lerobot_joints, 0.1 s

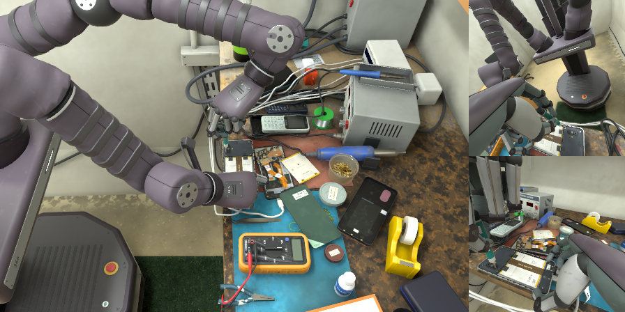R joints -42 49 -32 116 -33 -26 65, 637 15 796, 5 50 -86, 100 0 6, 37, tips 16 6 134, 15 81 135, 7 35 80, -9 32 70, -22 32 62. L joints -5 60 15 47 -1 107 -120, 614 113 881, -9 3 -100, 81 58 -5, 3, tips 15 -33 139, 24 -49 140, 7 -54 141, -9 -29 61, -22 -33 54. Torso joints 422. Camera 605 -506 1549, 3 63 -78, 100 -4 1
{"right_j1.pos": -41.6, "right_j2.pos": 48.7, "right_j3.pos": -32.2, "right_j4.pos": 116.4, "right_j5.pos": -32.8, "right_j6.pos": -26.4, "right_j7.pos": 65.0, "right_grip.pos": 33, "right_thumb_x.pos": 16.2, "right_thumb_y.pos": 5.6, "right_thumb_z.pos": 133.6, "right_index_x.pos": 15.4, "right_index_y.pos": 81.3, "right_index_z.pos": 134.6, "right_middle_x.pos": 6.8, "right_middle_y.pos": 34.7, "right_middle_z.pos": 79.9, "right_ring_x.pos": -8.9, "right_ring_y.pos": 32.1, "right_ring_z.pos": 70.0, "right_little_x.pos": -22.4, "right_little_y.pos": 32.0, "right_little_z.pos": 62.0, "left_j1.pos": -5.4, "left_j2.pos": 59.5, "left_j3.pos": 14.8, "left_j4.pos": 46.7, "left_j5.pos": -1.0, "left_j6.pos": 107.0, "left_j7.pos": -120.1, "left_grip.pos": 3, "left_thumb_x.pos": 15.3, "left_thumb_y.pos": -33.2, "left_thumb_z.pos": 139.0, "left_index_x.pos": 23.7, "left_index_y.pos": -49.1, "left_index_z.pos": 139.8, "left_middle_x.pos": 6.6, "left_middle_y.pos": -53.5, "left_middle_z.pos": 140.7, "left_ring_x.pos": -8.8, "left_ring_y.pos": -29.1, "left_ring_z.pos": 61.4, "left_little_x.pos": -22.0, "left_little_y.pos": -33.4, "left_little_z.pos": 54.1, "t1.pos": 422.5}

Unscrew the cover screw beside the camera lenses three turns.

{"right_j1.pos": -41.6, "right_j2.pos": 48.9, "right_j3.pos": -32.2, "right_j4.pos": 116.4, "right_j5.pos": -32.6, "right_j6.pos": -26.7, "right_j7.pos": 64.8, "right_grip.pos": 30, "right_thumb_x.pos": 13.8, "right_thumb_y.pos": 7.0, "right_thumb_z.pos": 133.3, "right_index_x.pos": 15.4, "right_index_y.pos": 78.3, "right_index_z.pos": 134.6, "right_middle_x.pos": 6.9, "right_middle_y.pos": 34.7, "right_middle_z.pos": 80.0, "right_ring_x.pos": -8.9, "right_ring_y.pos": 32.2, "right_ring_z.pos": 69.4, "right_little_x.pos": -22.4, "right_little_y.pos": 32.1, "right_little_z.pos": 61.8, "left_j1.pos": -5.3, "left_j2.pos": 59.8, "left_j3.pos": 14.8, "left_j4.pos": 46.5, "left_j5.pos": -1.1, "left_j6.pos": 107.0, "left_j7.pos": -120.1, "left_grip.pos": 0, "left_thumb_x.pos": 16.0, "left_thumb_y.pos": -40.7, "left_thumb_z.pos": 137.0, "left_index_x.pos": 22.5, "left_index_y.pos": -46.3, "left_index_z.pos": 138.5, "left_middle_x.pos": 6.1, "left_middle_y.pos": -47.6, "left_middle_z.pos": 138.0, "left_ring_x.pos": -8.8, "left_ring_y.pos": -29.0, "left_ring_z.pos": 61.4, "left_little_x.pos": -22.0, "left_little_y.pos": -33.2, "left_little_z.pos": 54.6, "t1.pos": 422.3}
